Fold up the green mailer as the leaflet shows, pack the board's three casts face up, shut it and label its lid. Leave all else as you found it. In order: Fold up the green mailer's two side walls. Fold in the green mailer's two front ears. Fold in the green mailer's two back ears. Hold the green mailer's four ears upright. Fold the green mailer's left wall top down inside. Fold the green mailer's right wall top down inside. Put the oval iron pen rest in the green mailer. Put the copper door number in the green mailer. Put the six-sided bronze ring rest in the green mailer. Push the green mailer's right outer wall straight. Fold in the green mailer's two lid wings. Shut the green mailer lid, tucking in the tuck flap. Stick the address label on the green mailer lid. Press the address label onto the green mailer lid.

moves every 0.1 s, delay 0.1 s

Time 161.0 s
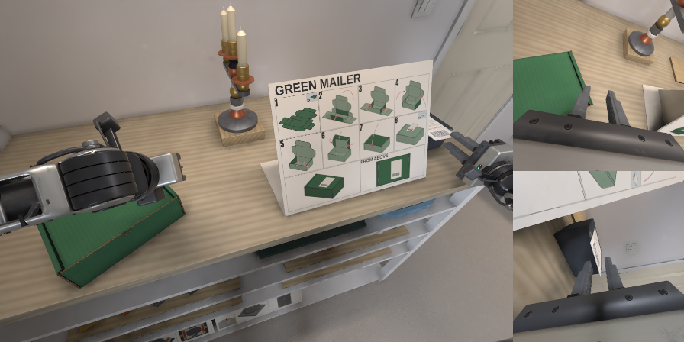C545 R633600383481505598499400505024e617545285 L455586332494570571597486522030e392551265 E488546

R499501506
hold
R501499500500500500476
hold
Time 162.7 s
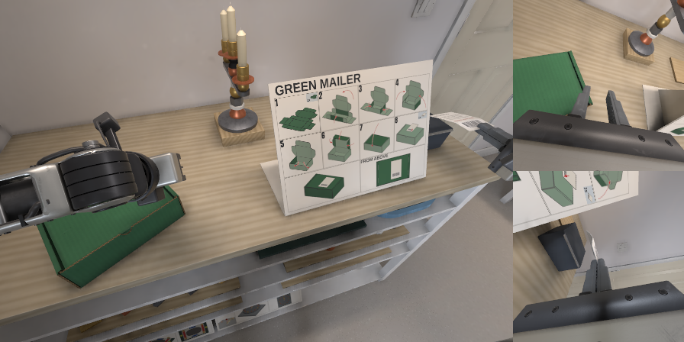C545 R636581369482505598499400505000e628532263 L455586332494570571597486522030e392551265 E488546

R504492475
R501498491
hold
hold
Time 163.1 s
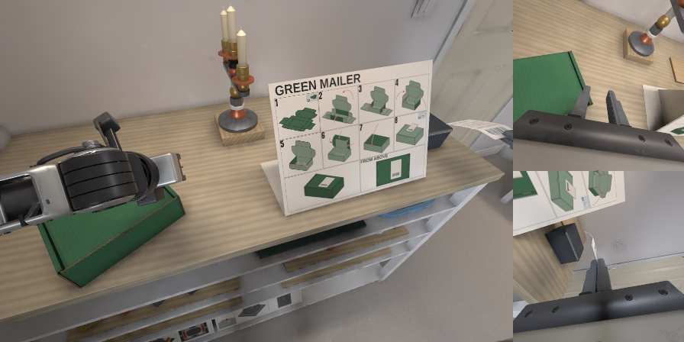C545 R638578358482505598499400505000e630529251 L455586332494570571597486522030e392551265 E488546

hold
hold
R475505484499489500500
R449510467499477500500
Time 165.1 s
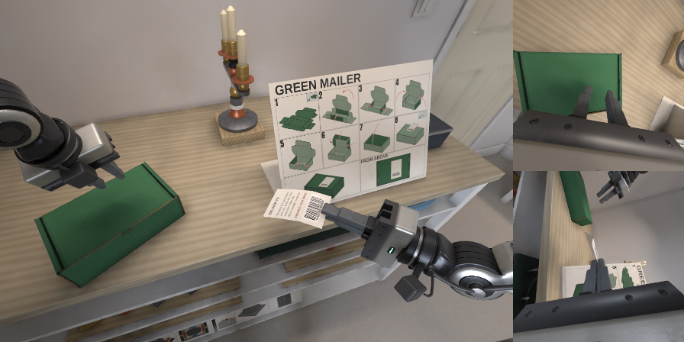C545 R527587312413507549494400503000e627534266 L428584325498593537583480553027e382543252 E488546

R442499498500501500500 L470497492487491493500
R445499503499505500500 L470497493487492493500
R447500505499507499500 L471497493487492493500
R448500506500507498500 L473497493488492494500
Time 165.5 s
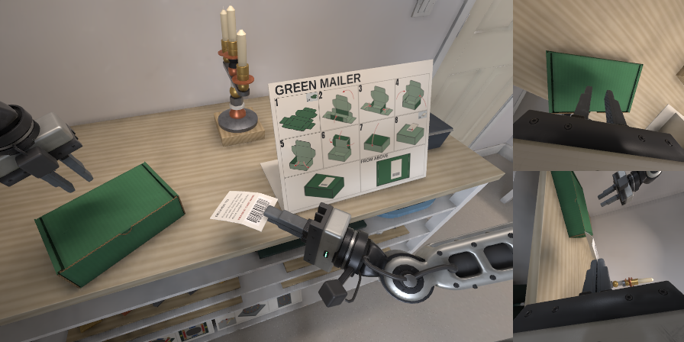C545 R502587310415507551495400505000e615547286 L416582322506598519573483566024e380541249 E488546

R448500507500507498500e446530538 L483498495492495496500
R448500508500508499500e440527534 L494499498
R448499507500508499500e437525526
R448499506499507499500e437523518
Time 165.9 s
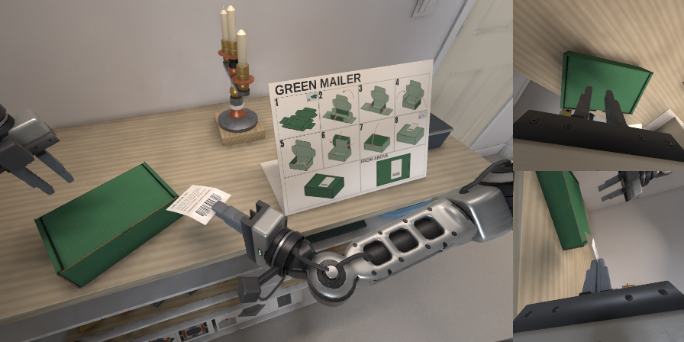C545 R480587313421508560493400505000e592561302 L410582320510599510568486572024e379540248 E488546

R447499506499507500500e438520511 Le499497500
R447499507499507500500e438517505
R448499506500508499500e439514500
R448499506500508499500e440511496
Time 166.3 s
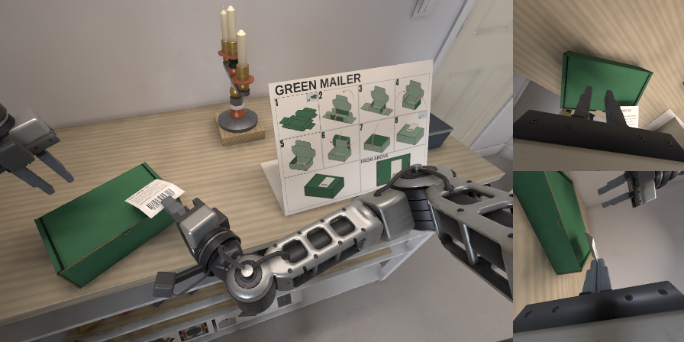C545 R457586315427510568493400507000e565570307 L410582320510599510568486572024e379539248 E488546

R448499506500507500500e441507492
R451499506499506500500e446503489
R470499504499504500500
R490500502
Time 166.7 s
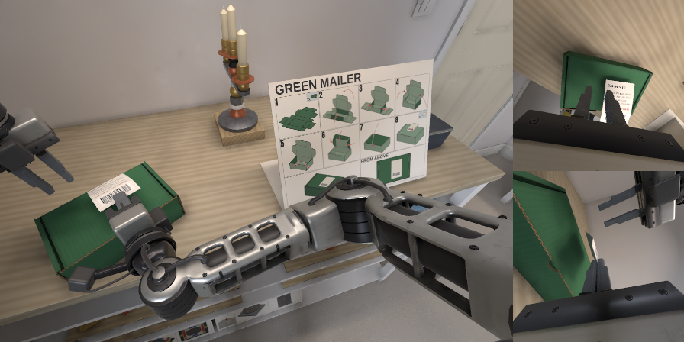C545 R435585317434511575493401508000e540573303 L410581320510599510568486572024e379539248 E488546

hold
hold
hold
hold
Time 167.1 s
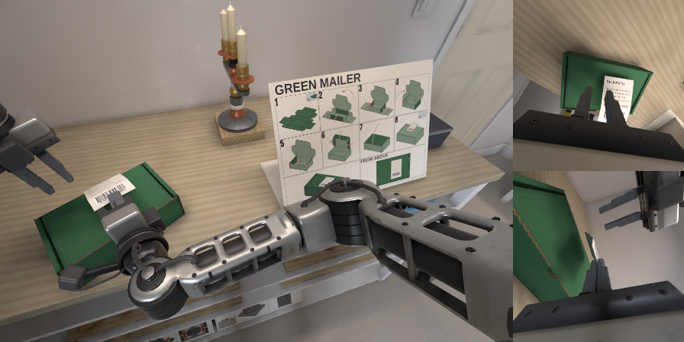C545 R435586317435511575493401508000e537573302 L410582320510599510568486572024e379539248 E488546

R500507501 L508510509
R500515501500501500500 L516519518
R500520501 L519524522
R500519500 L518522521500501500500
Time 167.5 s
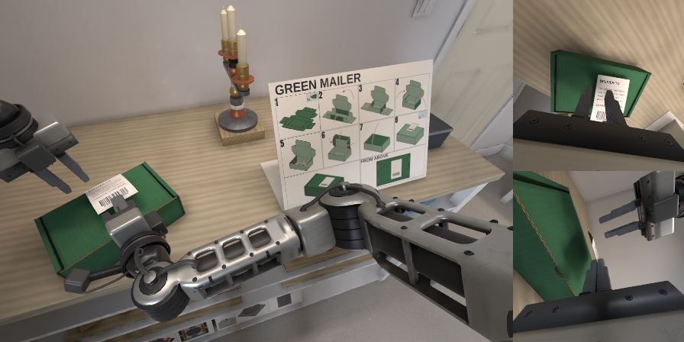C545 R434591317436511576493401508000e537575300 L415588326510599510568486572024e383542254 E488546

R500519499 L515521517
R500517500500501500500 L511519512
R500511500 L505516506
L502514502
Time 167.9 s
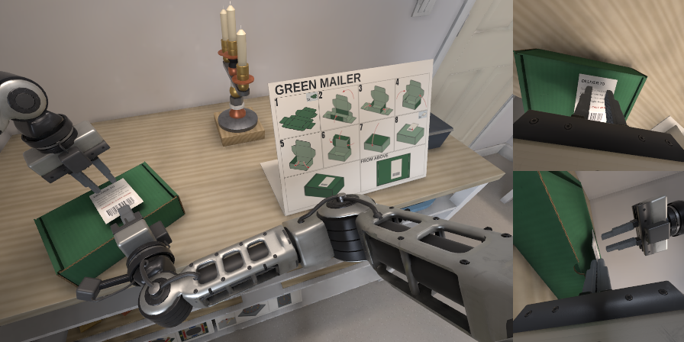C545 R434598317436511576493401508000e537578298 L420596332510599509569486571024e387546260 E488546

L500514500
R500500500500500500510 L500513500
R500498500 L500508500
R500496500
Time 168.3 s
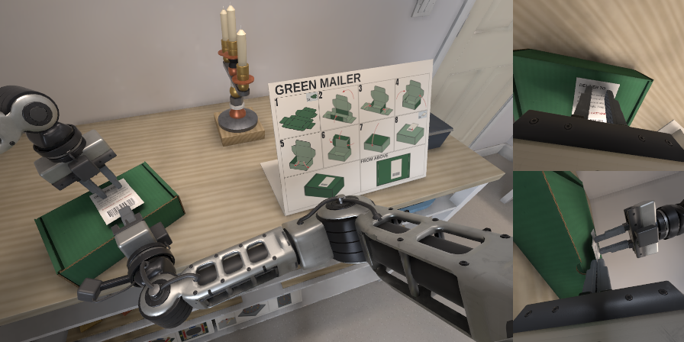C545 R434597318436510576494401508010e536578298 L420600332510599510569486571024e387548260 E488546

L499505500500500500500
R502499499500500500504
R510496492e507499503
R520493486500500500505e514500505
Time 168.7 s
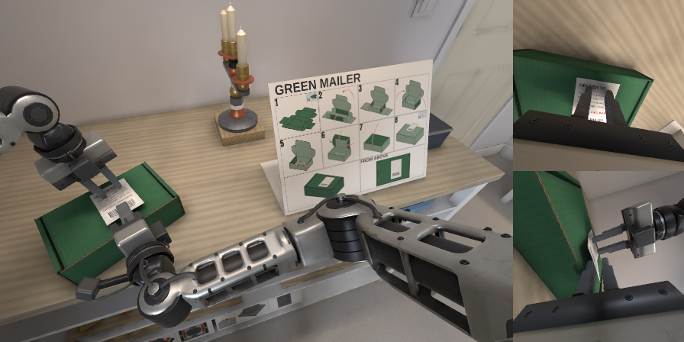C545 R435596317436510576494401508014e537578298 L420600332509599510569486571024e387548260 E488546

R525486497e522496510 L500502500
R526481514500500499506e527489515 L500499500
R527476526e531483518 L501494499
R528474529500500500505e533481517 L503490497
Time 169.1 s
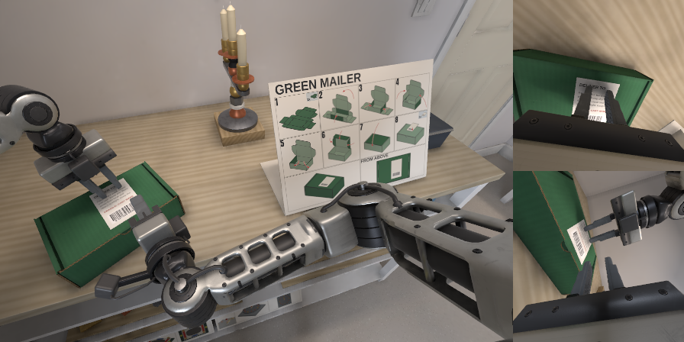C545 R446590318436511576493401508025e545576302 L420600332509599510569486571024e387548260 E488546

R529474529e534479515 L513491486
R527476527e532479512 L523498477
R517485517 L518508482
L506514493
